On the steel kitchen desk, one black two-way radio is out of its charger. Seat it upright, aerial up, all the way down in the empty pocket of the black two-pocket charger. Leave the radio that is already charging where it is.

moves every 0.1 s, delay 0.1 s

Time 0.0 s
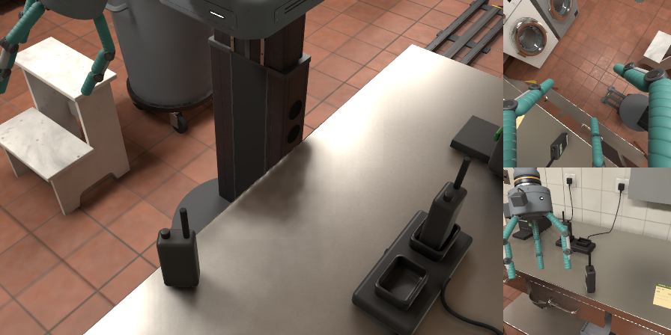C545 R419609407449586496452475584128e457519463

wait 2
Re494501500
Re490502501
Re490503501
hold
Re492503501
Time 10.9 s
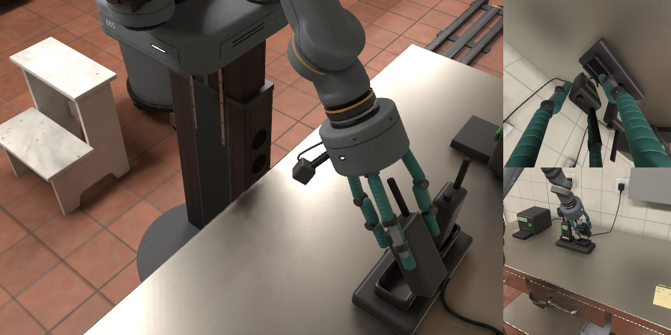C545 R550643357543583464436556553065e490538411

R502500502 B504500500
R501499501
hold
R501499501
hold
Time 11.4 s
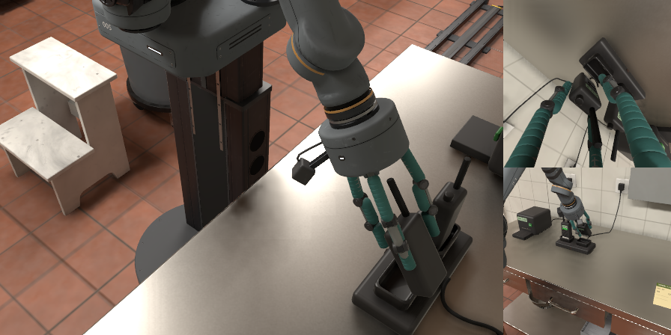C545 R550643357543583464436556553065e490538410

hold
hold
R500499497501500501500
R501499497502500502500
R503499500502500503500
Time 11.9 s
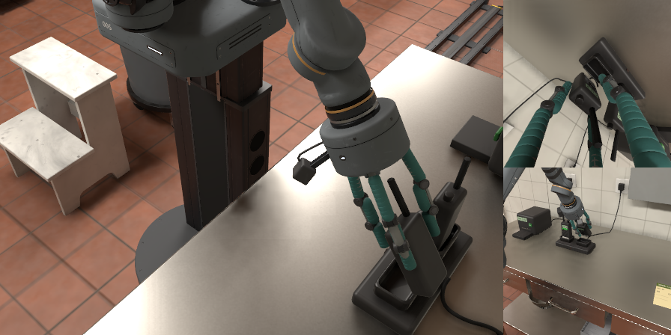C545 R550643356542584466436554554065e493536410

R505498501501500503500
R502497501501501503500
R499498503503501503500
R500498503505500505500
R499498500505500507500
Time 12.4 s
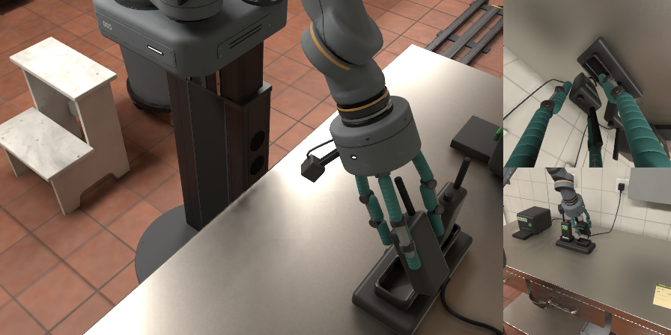C545 R551643357538588471433548556065e502535414

R497498499505501508500
R499497499506501509500
R499496498508501511500
R500496498510501513500
R502496498511500513500
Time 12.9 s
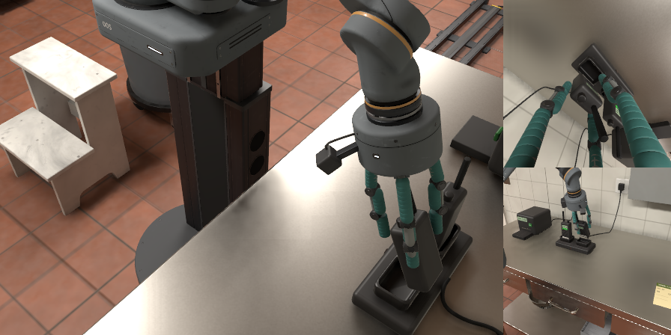C545 R550641357520597484426526562065e510542412

R503497498510500512500
R503498498509500511500
R503499498507500509500
R502500498505500506500
R500500499503499504500
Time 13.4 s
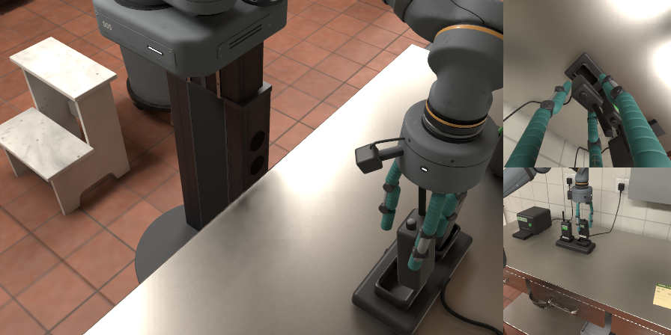C545 R552640356499600501424498565065e518562402

hold
R500499500500500500500
hold
hold
hold
R497501503
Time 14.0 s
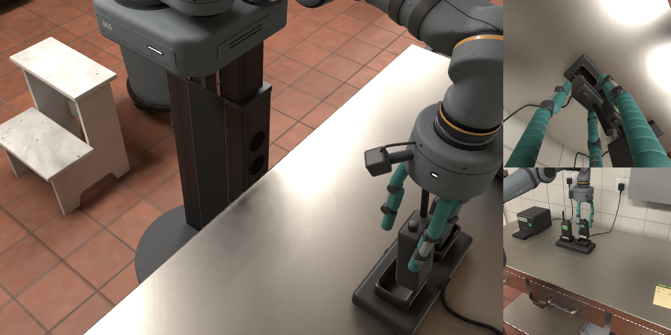C545 R551640356496600503423495564065e519565401

R493503506
R493505505
R496507503
R498510501
R500511499
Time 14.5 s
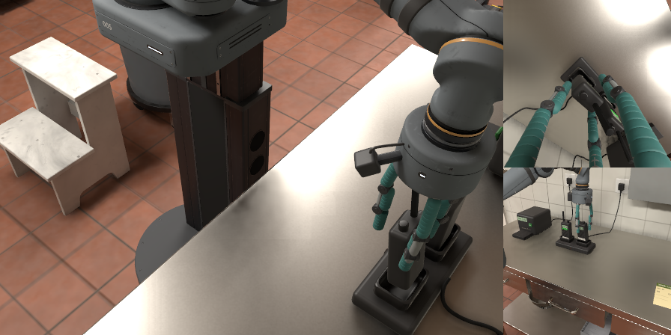C545 R549644358497600503423495564065e518560403

R501509499
R501508499
R503506498
R505504496
R506504495
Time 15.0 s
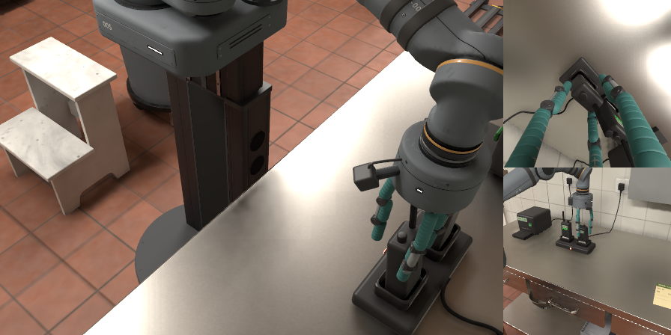C545 R550648357496600503423495564065e519564401

R505505496
R503503498
R501502499
hold
R500502500
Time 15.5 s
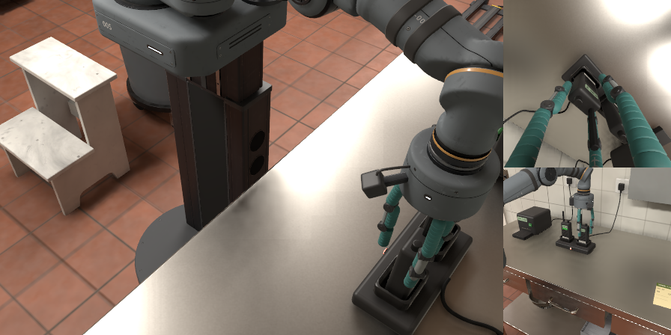C545 R552649356497600503423496564065e519568400

hold
hold
R500502500501500500535
R500501500
R500500500
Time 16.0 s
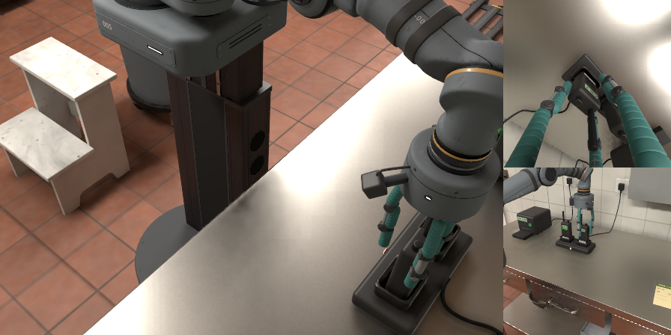C545 R552649356497600504423495564068e519569400

R499497501499500500500
R497493503498500498500
R496488505496500495500
R491483507494500492500e486450523
R487478510492500490500
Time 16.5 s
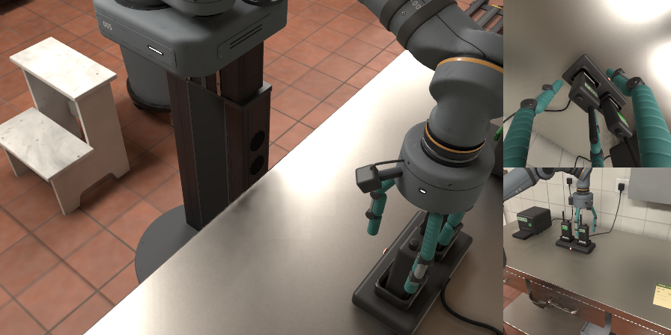C545 R551646357502600499423502564100e516553406

R484475514490500488500
R481474517489500487500
R479475517489500486500
R479476517489500486500
R480478516490500487500
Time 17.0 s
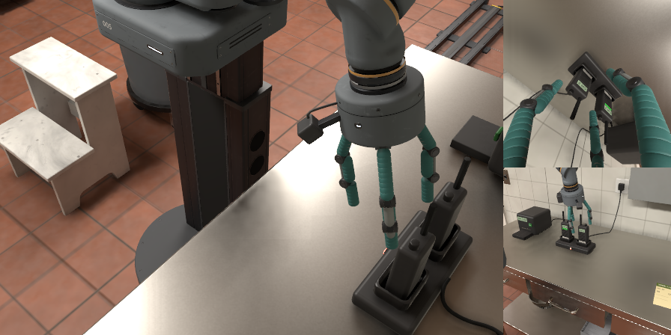C545 R541632365527594478428535560100e498527426

R481481515492500489500
R484486512495500493500
R487491509497500496500
R494496506
R499500502500499500500
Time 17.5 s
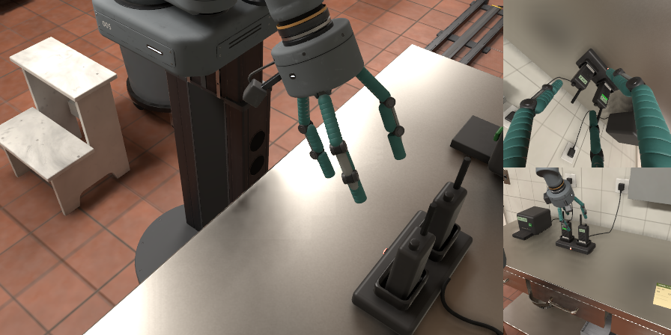C545 R532623371540585465436553555100e487520437

hold
R500501500
hold
hold
hold
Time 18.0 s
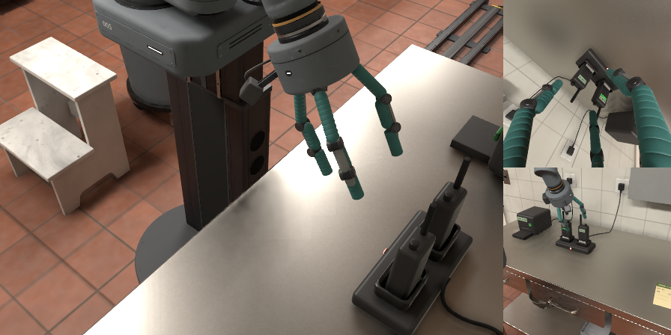C545 R532623372541585466435553554100e487520437

hold
hold
hold
hold
hold
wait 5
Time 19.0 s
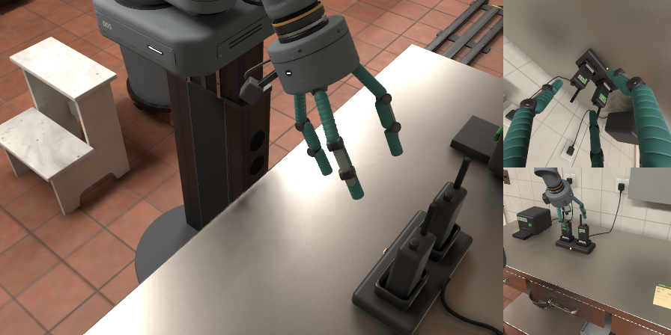C545 R532623372541585466435553554100e487520437

hold
hold
hold
hold
hold
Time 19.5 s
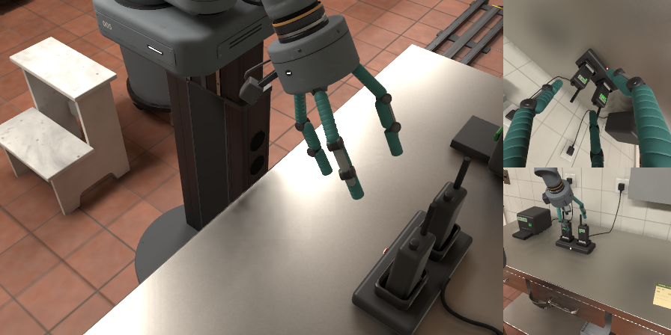C545 R532623372541585466435553554100e487520437

done
